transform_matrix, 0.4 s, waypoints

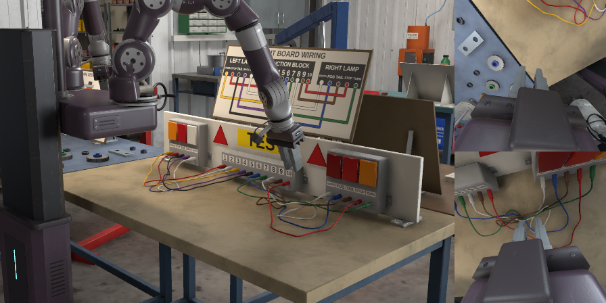R 426 -409 145, 38 -1 -93, -1 -100 0, 21. L 330 374 261, 9 -11 -99, -70 -71 1, 21. Base. Camera -802 -1442 530, 67 71 -21, 73 -69 0
right matrix: 0.925 -0.015 0.379 0.426 -0.014 -1.000 -0.006 -0.409 0.379 0.000 -0.925 0.145; gripper: 0.021
left matrix: 0.703 -0.705 0.094 0.330 -0.697 -0.709 -0.105 0.374 0.141 0.009 -0.990 0.261; gripper: 0.021
base: 0.000 0.000 0.000

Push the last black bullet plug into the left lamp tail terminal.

right matrix: 0.793 -0.015 0.609 0.431 -0.008 -1.000 -0.013 -0.466 0.609 0.006 -0.793 0.147
left matrix: 0.703 -0.705 0.094 0.331 -0.697 -0.709 -0.105 0.374 0.141 0.008 -0.990 0.261
base: 0.000 0.001 0.000
